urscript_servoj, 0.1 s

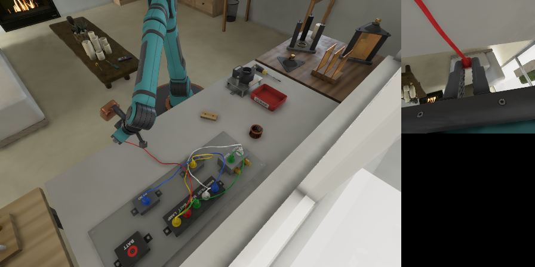R joints 52 11 103 -43 77 126, 343 -612 867, -58 -34 -74, 33 -93 17, 13. Camera 952 -745 1533, -43 45 -78, 74 67 -1
servoj([0.9153, 0.1833, 1.8041, -0.7538, 1.3417, 2.2013])
rq_move(225)

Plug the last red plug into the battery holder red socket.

servoj([0.9416, 0.1704, 1.7035, -0.5438, 1.1360, 2.2103])
rq_move(255)
